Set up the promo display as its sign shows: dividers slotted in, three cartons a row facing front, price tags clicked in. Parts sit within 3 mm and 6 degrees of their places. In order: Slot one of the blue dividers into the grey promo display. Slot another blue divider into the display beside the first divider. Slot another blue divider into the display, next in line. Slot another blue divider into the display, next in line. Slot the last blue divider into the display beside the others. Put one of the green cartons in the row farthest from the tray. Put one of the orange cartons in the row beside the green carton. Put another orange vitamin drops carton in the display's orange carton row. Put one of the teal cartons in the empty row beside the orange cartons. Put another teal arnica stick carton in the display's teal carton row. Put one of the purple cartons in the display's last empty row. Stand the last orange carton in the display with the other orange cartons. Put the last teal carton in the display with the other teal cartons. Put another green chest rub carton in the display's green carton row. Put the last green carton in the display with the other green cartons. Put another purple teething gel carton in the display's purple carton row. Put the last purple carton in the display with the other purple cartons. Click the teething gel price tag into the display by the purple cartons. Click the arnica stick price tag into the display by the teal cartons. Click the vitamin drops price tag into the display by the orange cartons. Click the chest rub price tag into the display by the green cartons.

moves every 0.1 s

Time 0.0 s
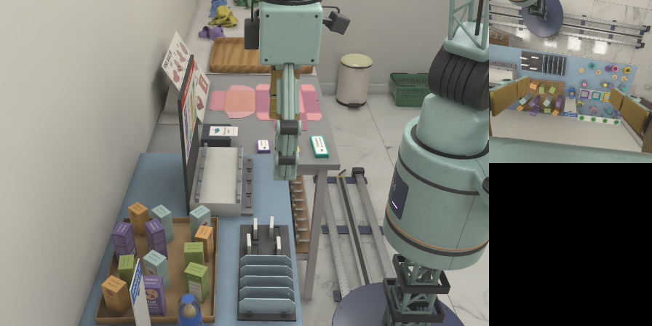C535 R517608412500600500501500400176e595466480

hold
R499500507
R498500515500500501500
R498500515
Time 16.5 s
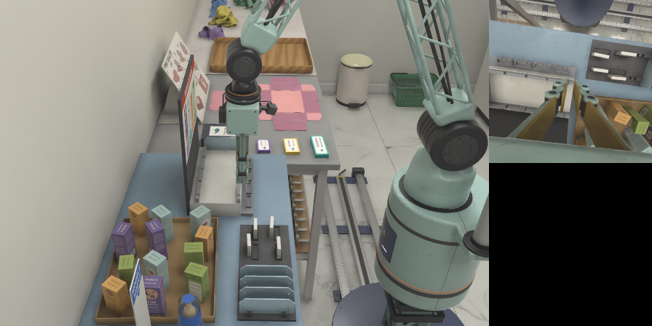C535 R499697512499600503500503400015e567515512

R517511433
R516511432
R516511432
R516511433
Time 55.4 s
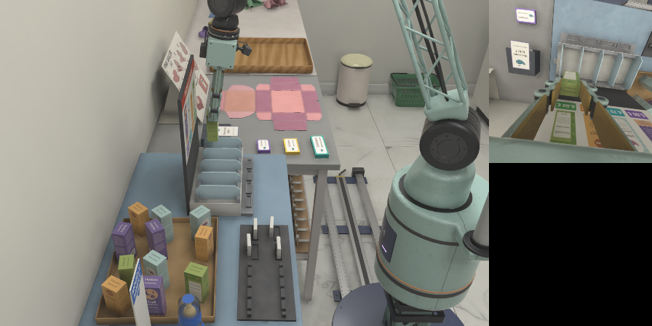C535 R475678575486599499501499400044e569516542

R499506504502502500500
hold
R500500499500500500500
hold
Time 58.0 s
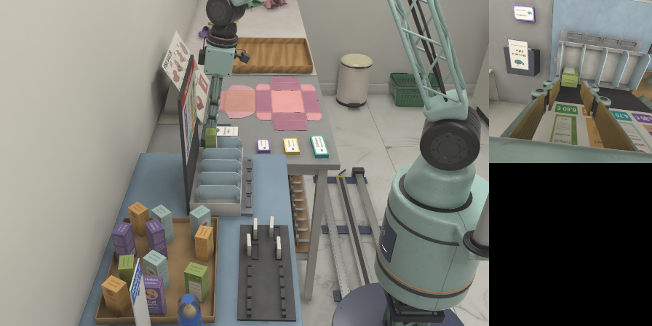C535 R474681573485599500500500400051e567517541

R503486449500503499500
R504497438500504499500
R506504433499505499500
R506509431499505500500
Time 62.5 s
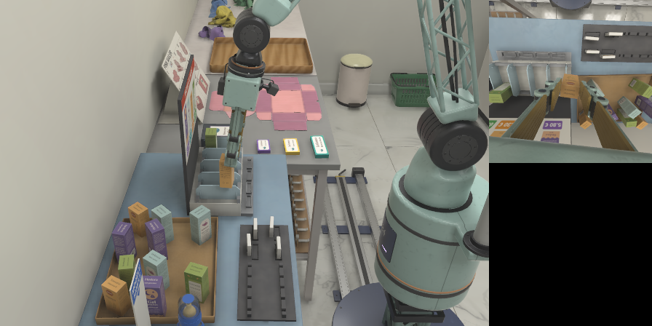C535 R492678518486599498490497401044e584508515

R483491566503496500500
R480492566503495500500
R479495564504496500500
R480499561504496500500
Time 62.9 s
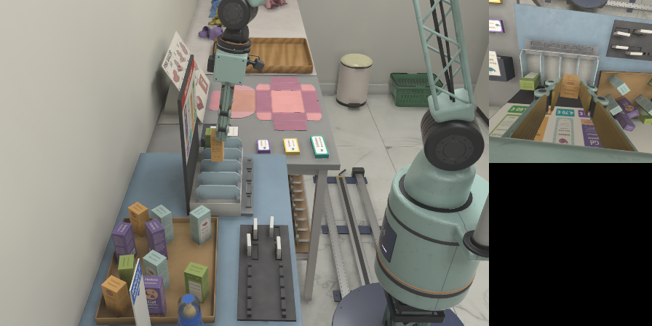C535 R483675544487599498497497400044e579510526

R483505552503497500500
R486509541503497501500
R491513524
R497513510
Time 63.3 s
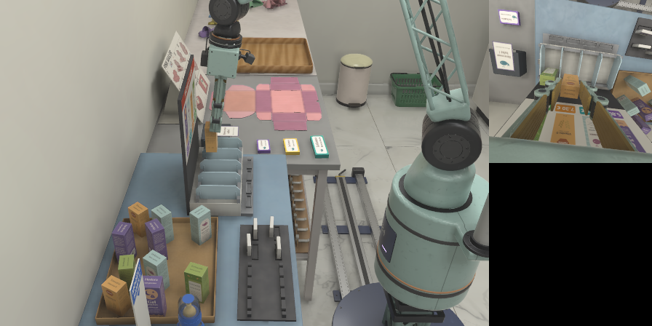C535 R478679558487599499500499400044e572514534

R499508503
hold
hold
R500501500
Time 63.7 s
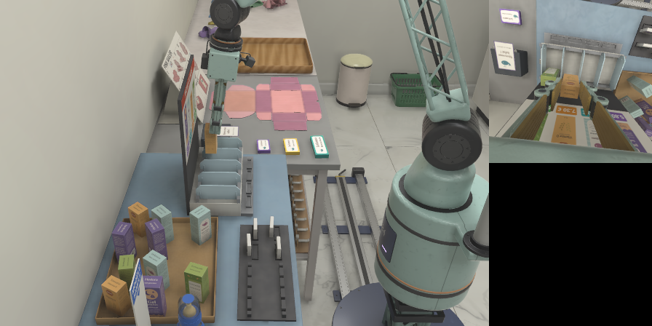C535 R478680559486599500500500400044e571514534

hold
hold
R499513500
R499526500
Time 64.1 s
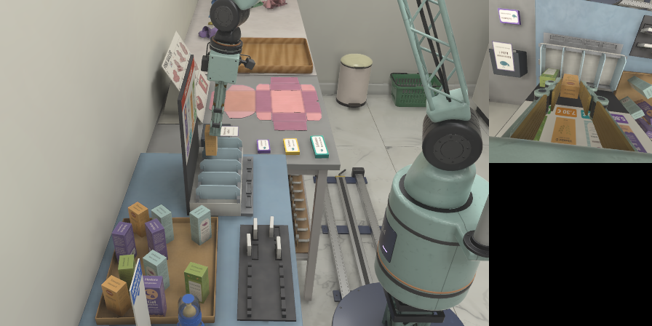C535 R478683558486599500500500400044e570515534

R498530501
R499524501
R499519500
R498516500
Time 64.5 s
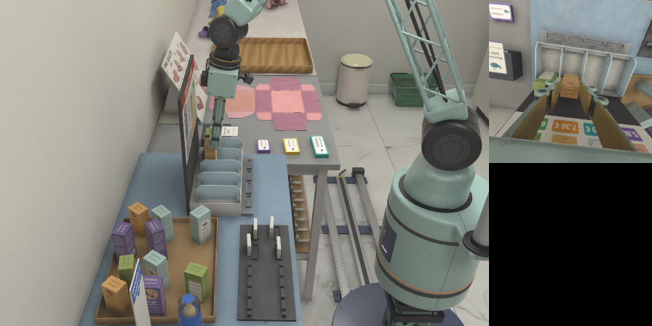C535 R477694559486599500500500400044e562519536

R498510500
R498507500
R499504500
hold
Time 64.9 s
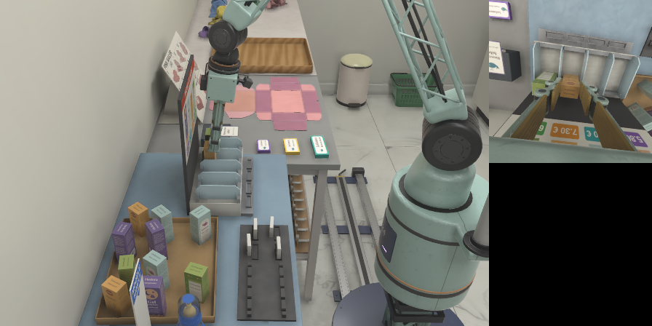C535 R476696559486599500500500400044e559520537

hold
R500501500500500500510
R500501500500500500505
hold
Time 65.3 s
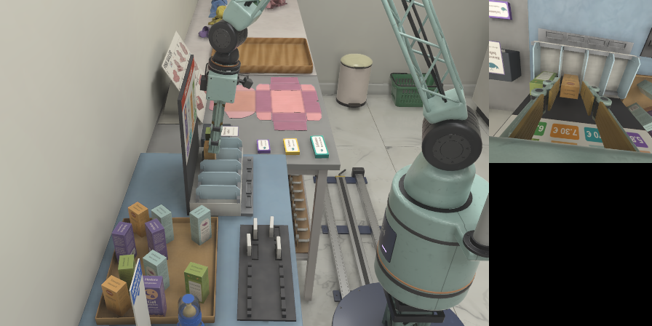C535 R476696559486599500500500400054e559520537

hold
hold
hold
R500494499
R500485498
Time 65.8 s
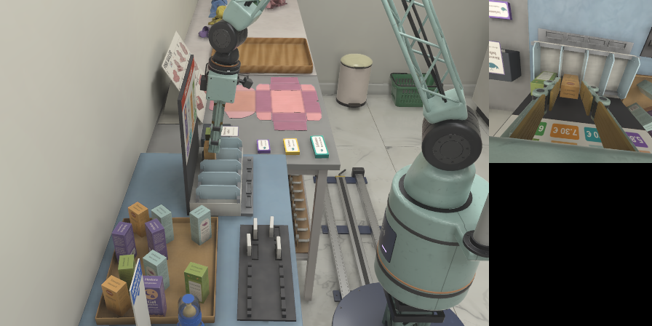C535 R476696559486599500500500400049e560520537

R501477488500505500500
R502475471500512499500
R503478455500517498503
R504487446500520498500
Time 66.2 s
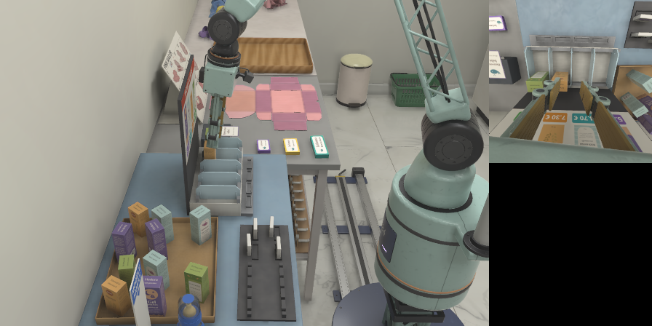C535 R477686548487599502485500401049e567515529

R503495442499521498500
R504500440498522498500
R504501440498523498500
R503502438497524499500
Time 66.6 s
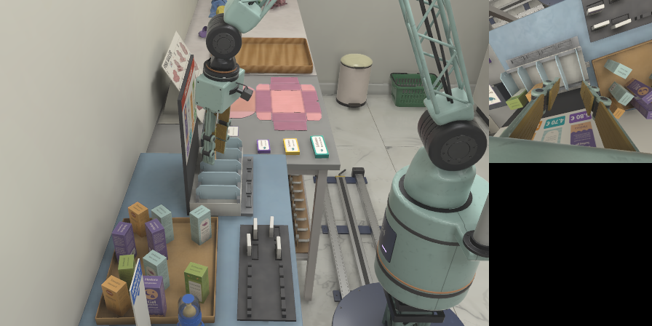C535 R479684523490599507454502411052e568514516

R501503436497524499500
R497504434497525498500
R491504432496527498500
R484505432495529498500
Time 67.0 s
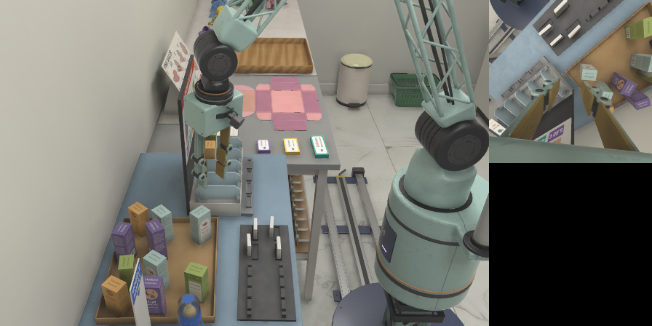C535 R478685496494599509424501435052e564516502

R477505433495529499500
R470506436496529499500
R464506439496529500500
R458507443495528500500
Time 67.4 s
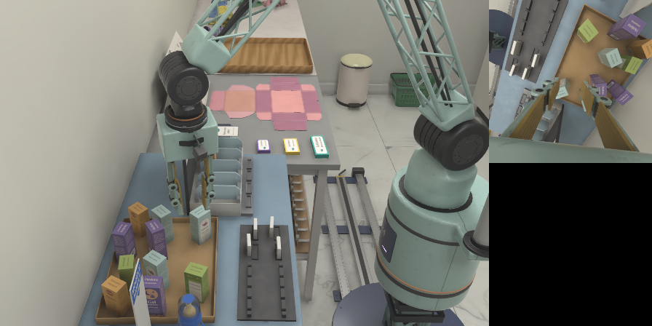C535 R467687469499600508404501473052e553524489

R453508447495527501500
R450508449495527501500
R449507450496527502500
R449508453496526502500
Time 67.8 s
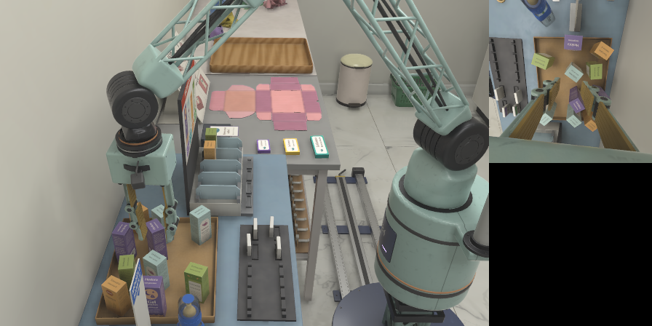C535 R448689447502600504401502513052e537538478

R452509456496524503500
R458511462497520503500
R467511469497516503500
R477511480497511503500
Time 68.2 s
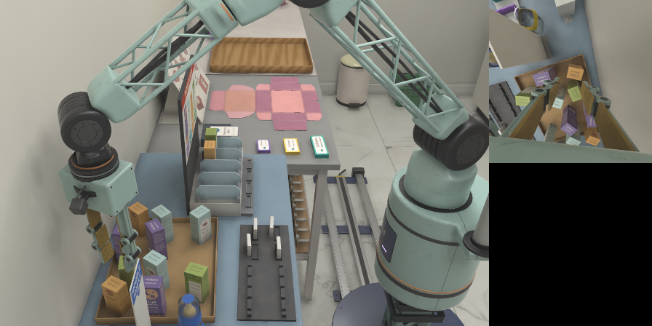C535 R431693430502600502409501542052e525552469

R487511490498506503500
R494508496498503502500
hold
hold
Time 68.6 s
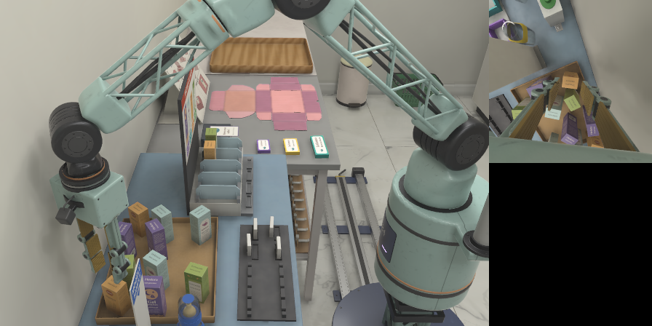C535 R427696427501600501412501548052e522555467

hold
R500502500
R500509500
R500518499
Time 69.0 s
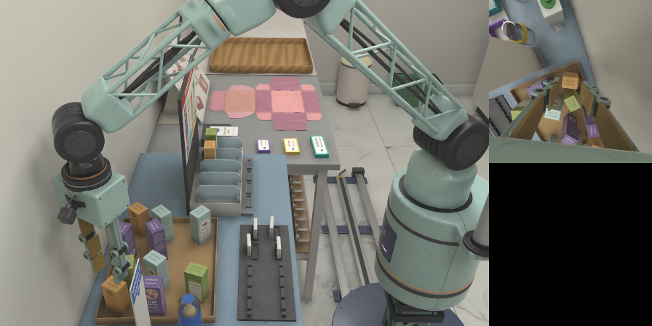C535 R428697427500600500412500548052e522555467

R500524499
R500525499
R500520500
R500515500500499501489
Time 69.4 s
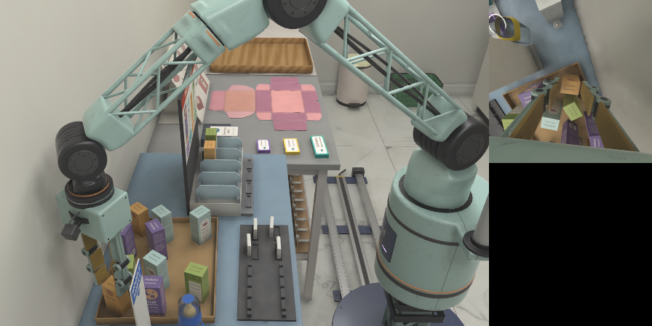C535 R428707427501600500412501548052e519559466

R500507500
hold
hold
hold
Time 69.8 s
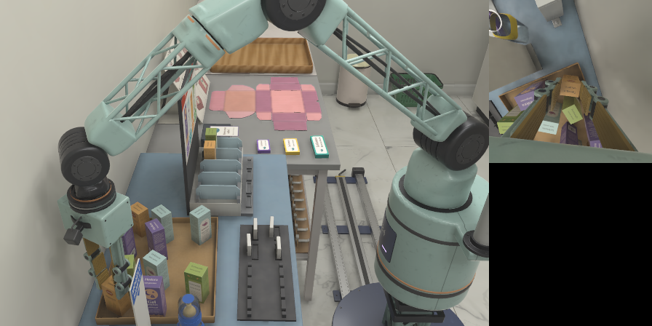C535 R428709427500600500412500547044e519559465

hold
R500498500
R500490500
R500478500
R500460500
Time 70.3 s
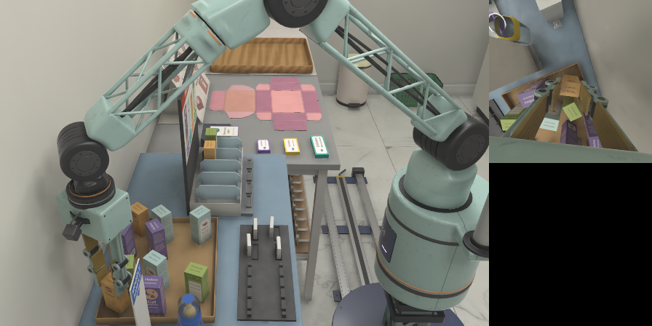C535 R427705427500600500412500547044e520557466

R500447500
R502445502
R504454506500498499500
R512464519500491499500
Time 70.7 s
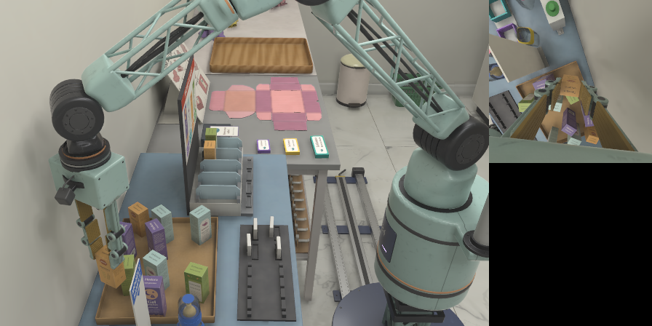C535 R428683428499600500411499546044e527548470

R522470534500483499500
R532479547500478499500
R536487553501475499500
R538493556501473499500
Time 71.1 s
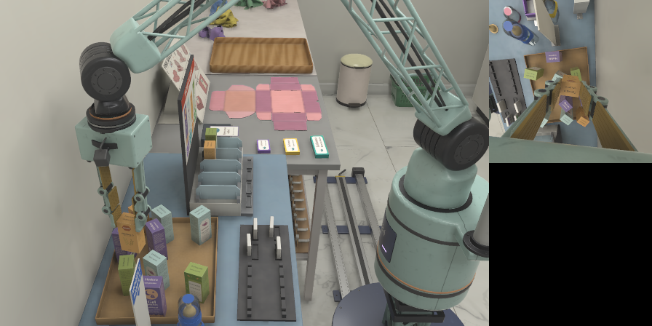C535 R440674446499600499402499518044e540535481

R538494557501472499500
R537496557501473498500
R537497557502473498500
R536497557502473498500
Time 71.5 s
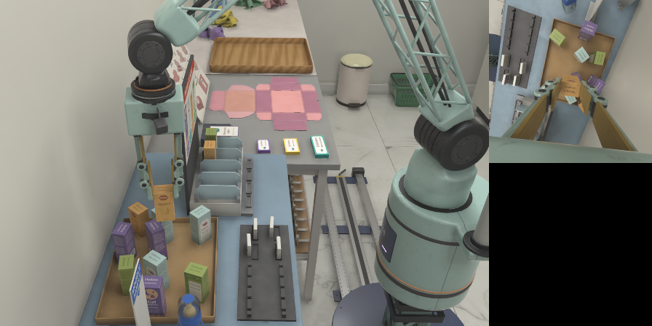C535 R455672470498600498403498477044e553523495

R535496558502472498500
R533497560502472498500
R531497561502472499500
R528497562502472499500
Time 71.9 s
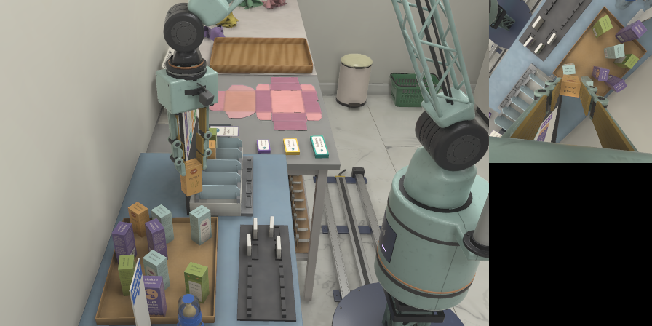C535 R469671495498600498420497440044e565516507

R525497564503473498500
R521499565503473498500
R518499565502472499500
R516499566502472499500
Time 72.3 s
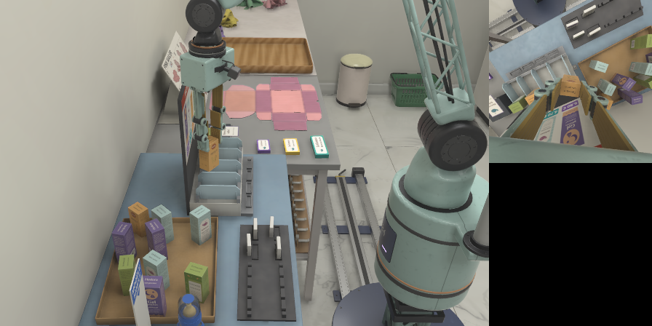C535 R478669522499600498450497413044e572513518

R512499567503473499500
R510500563503475499500
R509502557503477499500
R507504547503481499500
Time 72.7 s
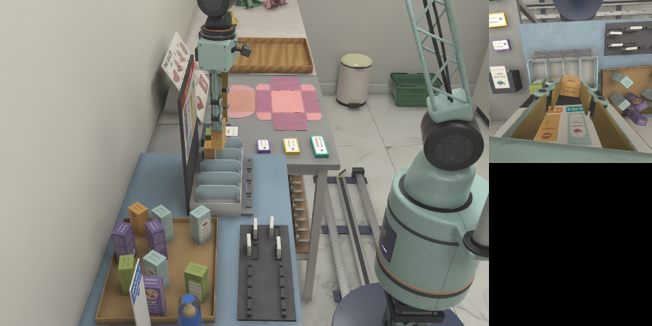C535 R482669548499600497486497401044e574513529

R504506536503486499500
R502508522503492499500
R501509511503496500500
R500506504
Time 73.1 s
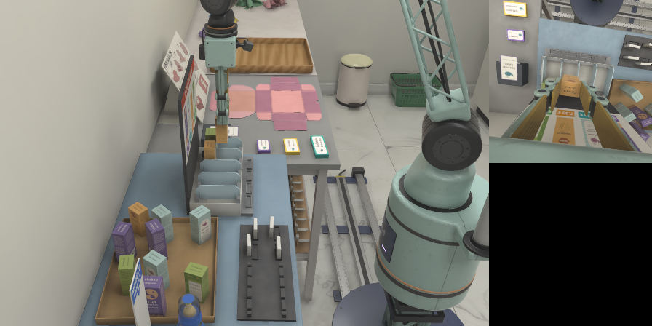C535 R483672558500600498500498400044e572514533

R500502501
hold
hold
R499513500
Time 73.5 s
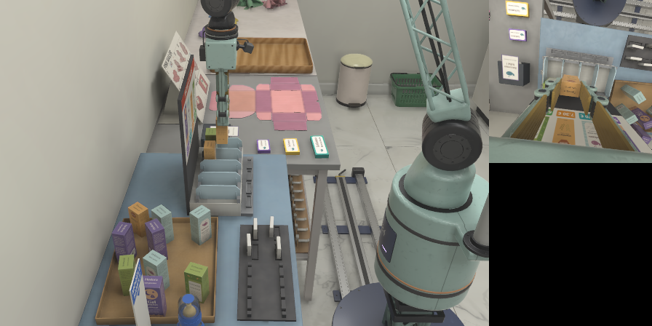C535 R483673559500600500500500400044e572514533

R499526500
R498535500
R499534500
R498531500
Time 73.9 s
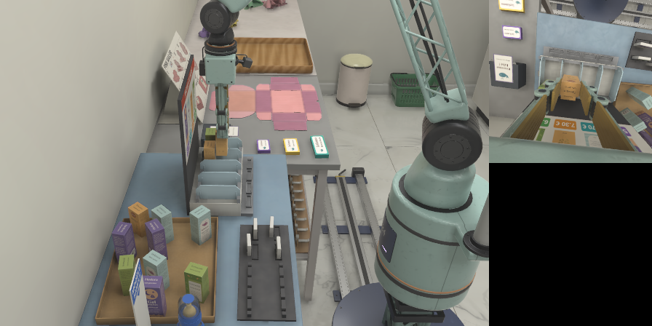C535 R483685559500600500500500400044e563518535

R498528500
R499522500
R499518500
R499511500
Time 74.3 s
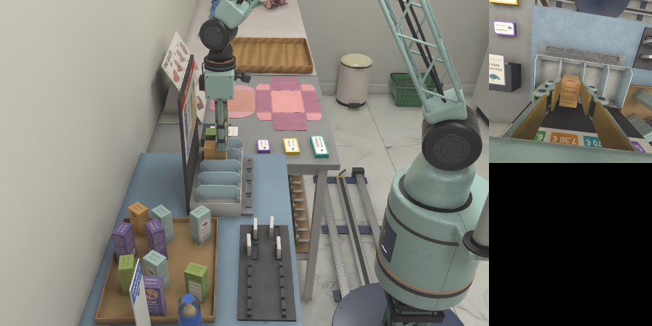C535 R482696559500600500500500400044e556522537

R499508500
R500504500
hold
hold
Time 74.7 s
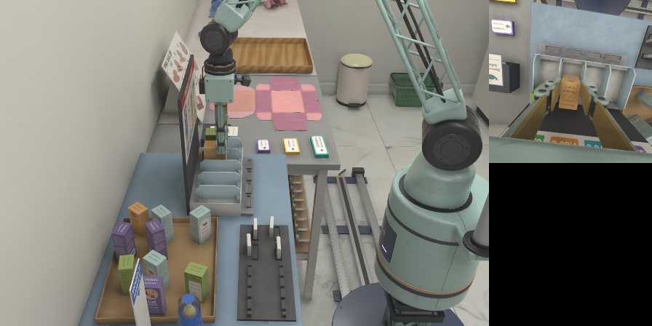C535 R482698559500600500500500400044e555523537

R500500500500500500507
hold
hold
hold
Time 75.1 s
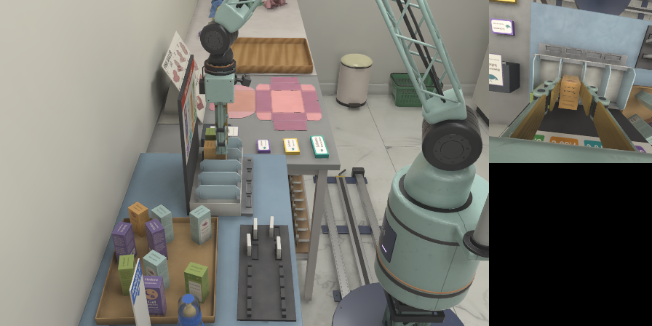C535 R482698559500600500500500400051e555523537

hold
hold
R500494500
R500484500
R500474497500502500500
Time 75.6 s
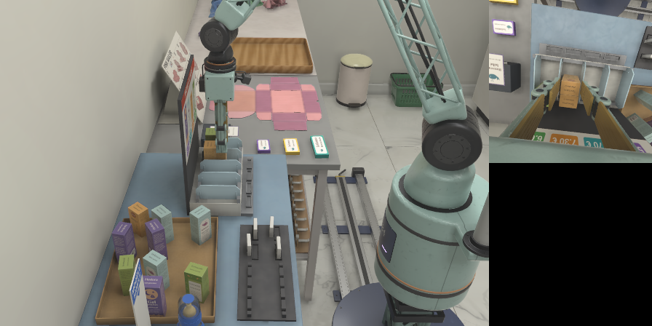C535 R482695559500600500500500400051e557521537

R501468492500505500500
R501469479500512500500
R503478463500522501500
R504488451500528501500
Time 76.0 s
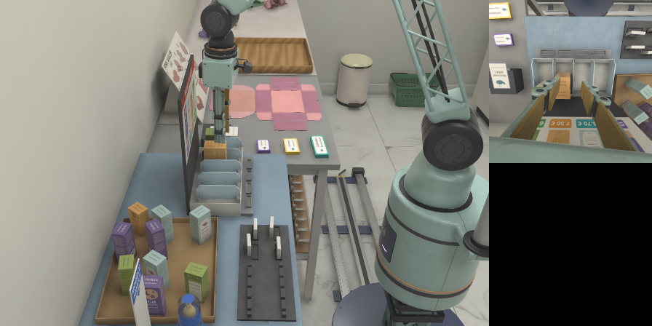C535 R483683550499600501482500402051e566516530

R505495449500530501500
R505500450500530501500
R504503451499529501500
R504503452499528501500
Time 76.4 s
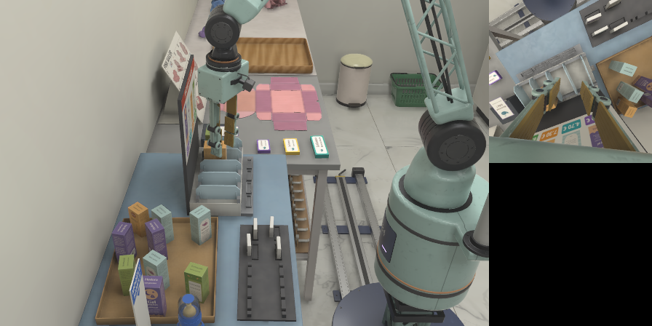C535 R485682529497600504442501419051e570513519

R503504454499528501500
R500505455499528501500
R497505458500528501500
R494505461500528501500
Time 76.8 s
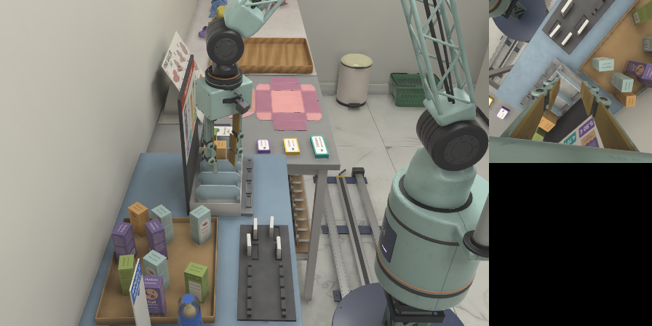C535 R485683510497600507414501449051e570514510

R491505463500529501500
R483505466500531501500
R476507468500533500500
R470508472500534500500
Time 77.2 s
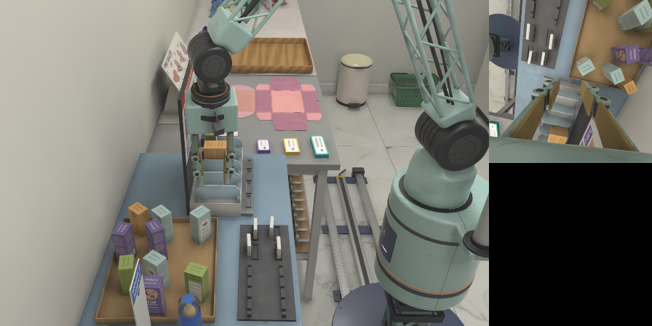C535 R479685496500599510400501493051e562518502

R459509478500536500500
R448510484501539501500
R444511490501537500500
R448511494501532500500
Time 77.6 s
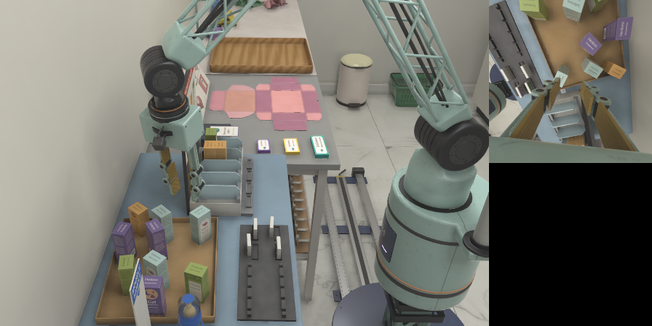C535 R460689488507599511411501546051e543530496

R456511498501525501500
R466512498501520502500
R479511499500512502500
R489511500500506502500
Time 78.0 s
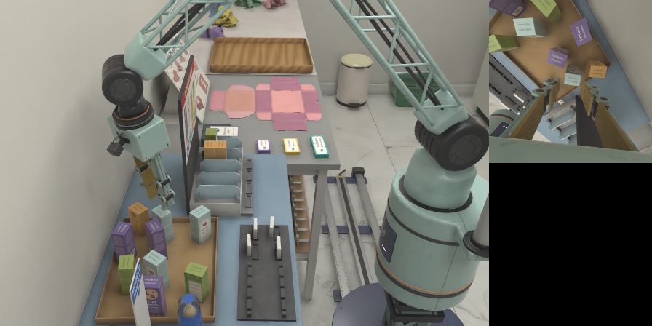C535 R445694486512599510429501571051e529540495

R496507501
hold
hold
hold
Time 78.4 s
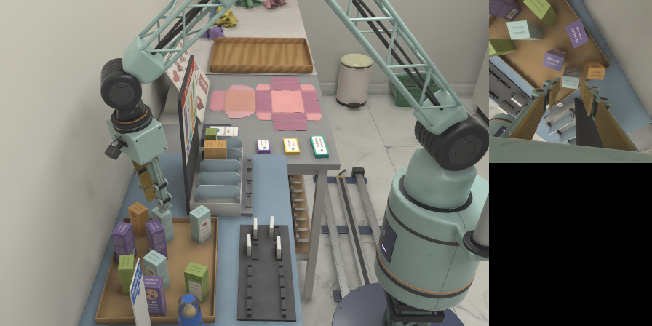C535 R444695486511599510431500572051e528541495

R500507500
R500514499
R500519499
R501519500
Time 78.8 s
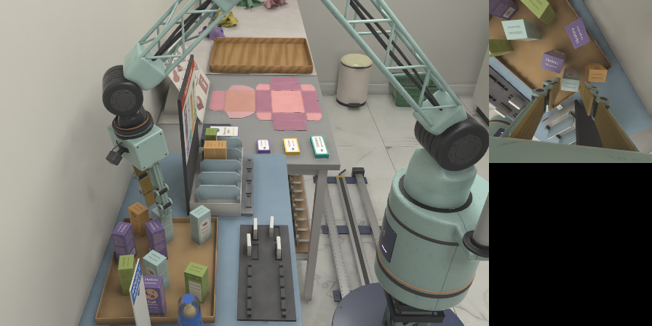C535 R444700486510599510430500572051e526543494

R500517500
R500512500500500500490
R500505500
hold
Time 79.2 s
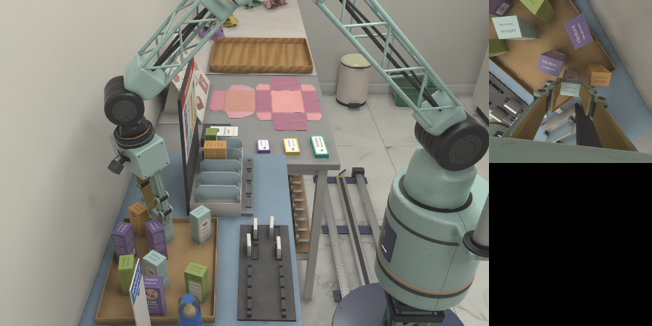C535 R444705486511599510430500572044e524545494

hold
R500499500
R500490500
R500477500
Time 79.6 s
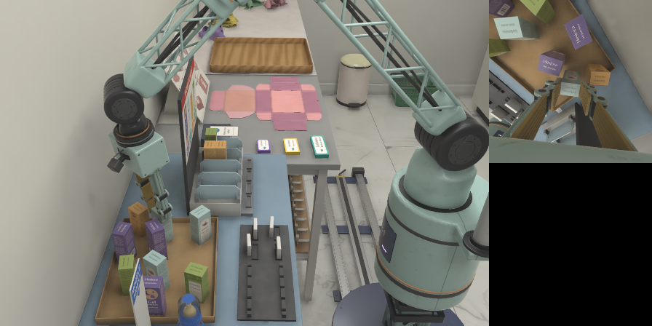C535 R444703486510599510430500572044e524545494

R500459500
R501449500500499500500
R507449502500494500500
R516458504500487500500
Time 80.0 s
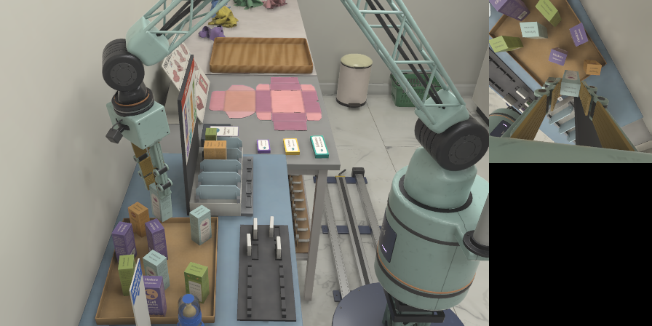C535 R446683487509599510426499567044e534536496

R532471508500474499500
R546480512500462499500
R551489517500456499500
R548495519501455499500
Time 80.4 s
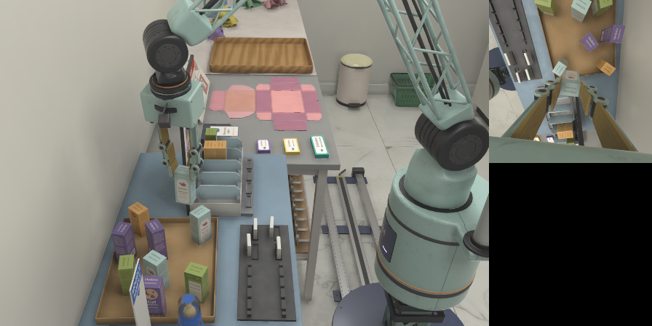C535 R464675493501599513402499518044e553522499

R539498522501457499500
R530498525501460498500
R523498529501463498500
R515500530501466498500
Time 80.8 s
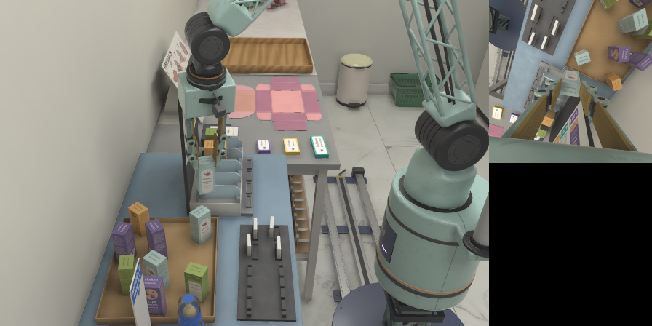C535 R476675504493599512408499461044e569514505

R510499530500468498500
R506499531501469498500
R504499532501471499500
R501499532501472500500
